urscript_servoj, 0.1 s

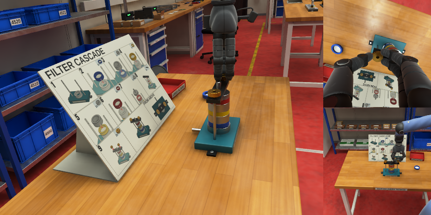R joints 118 29 -118 103 -72 21 90, 769 -136 1014, -1 0 -100, 32 95 -1, 21, tips 0 -23 176, 15 19 177, -15 22 178. Torso joints 657. Base. Camera 1040 574 1254, -11 -90 -41, -98 16 -9
servoj([2.0599, 0.5028, -2.0598, 1.7977, -1.2495, 0.3594, 1.5728])
rq_move(220)
set_thumb([0.000, -0.023, 0.176])
set_index([0.015, 0.019, 0.177])
set_middle([-0.015, 0.022, 0.178])
set_torso([0.657])
set_base([0.000, 0.000, 0.0000])

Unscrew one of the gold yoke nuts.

servoj([2.0881, 0.4872, -2.1034, 1.7976, -1.2109, 0.3782, 1.1606])
rq_move(245)
set_thumb([0.000, -0.014, 0.173])
set_index([0.015, 0.015, 0.176])
set_middle([-0.015, 0.014, 0.176])
